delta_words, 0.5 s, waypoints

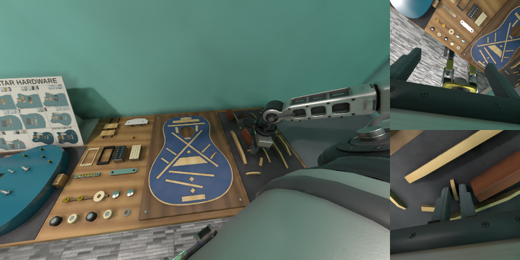R 256 475 334, 0 100 0, 16 0 99, 16. L -351 -4 197, 0 100 0, 86 0 51, 110. Base. Head -31 46. Camera 492, 0 72 69, 100 0 0

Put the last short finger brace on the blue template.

R left 4 up 14 near 1 close 16 E500499
